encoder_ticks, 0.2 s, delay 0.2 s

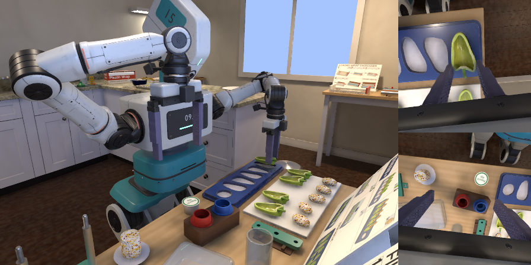R joints 152 48 -110 113 -43 100 -118, 310 -208 231, 0 0 -100, 0 100 0, 128. L joints 137 67 -124 130 -71 87 -118, 331 280 54, 0 0 -100, -10 100 0, 49. Torso joints 206. Base. Camera 777 -646 466, -64 71 -29, 74 67 -1
3772,2598,795,3338,1556,3191,708,128,3603,2814,635,3523,1242,3040,706,49,206,0,0,2048

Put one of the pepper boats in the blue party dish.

3772,2598,794,3339,1555,3190,708,128,3546,2826,660,3534,1204,3031,716,59,207,0,0,2048
